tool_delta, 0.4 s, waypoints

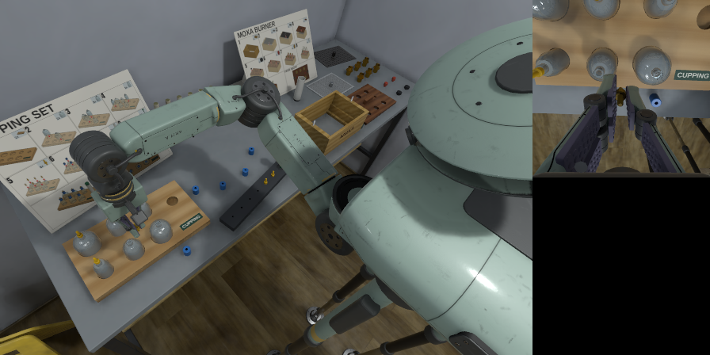R -240 642 328, 1 100 0, 70 -1 72, 9. Base. Camera 1610, 9 79 61, 99 -11 0

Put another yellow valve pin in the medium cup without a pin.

R507472523501501500498 B500500500
